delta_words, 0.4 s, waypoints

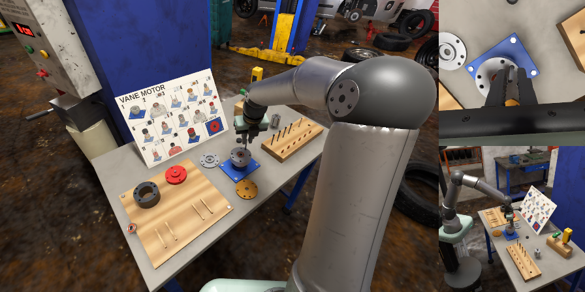R 106 525 553, -3 99 17, 98 0 18, 15. Base. Head 2 45. Camera 645, 0 71 70, 100 0 0

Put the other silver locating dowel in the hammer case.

R right 20 up 40 away 10 cw 1 B500500500 E499500
